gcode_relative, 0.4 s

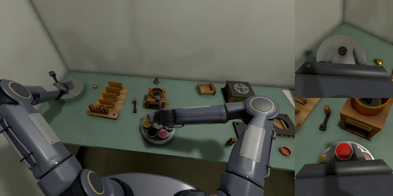R 492 30 51, 53 31 -79, 51 -86 0, 51. L 628 616 98, 74 42 -53, 50 -87 0, 54. Base. Head 7 49. Camera 50 11 719, 64 8 -76, 12 -99 0

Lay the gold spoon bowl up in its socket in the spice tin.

T1 G91 G1 X0.2 Y-0.2 Z2.1 A0.0 B0.0 C0.0 S65.8
